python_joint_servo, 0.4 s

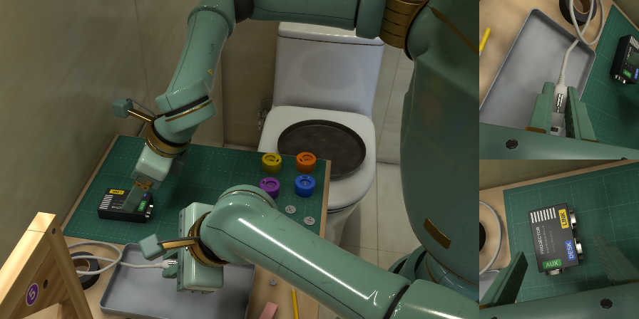R joints 100 47 -99 102 -152 99 64, 590 -287 58, 40 -27 -88, -57 -82 0, 79. L joints 94 9 -92 76 -118 58 -144, 597 -101 63, 31 -51 -80, -40 -84 38, 14. Torso joints 265. Camera 710 353 678, -33 -67 -66, -89 45 0
right.servo_j([1.752, 0.812, -1.725, 1.780, -2.645, 1.727, 1.122])
right.gripper.move(0.079)
left.servo_j([1.647, 0.151, -1.609, 1.331, -2.061, 1.010, -2.511])
left.gripper.move(0.014)
torso.move(0.265)

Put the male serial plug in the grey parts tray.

right.servo_j([1.909, 0.981, -1.720, 2.032, -2.612, 1.892, 1.061])
left.servo_j([1.590, 0.140, -1.630, 1.297, -2.085, 0.954, -2.506])
left.gripper.move(0.000)
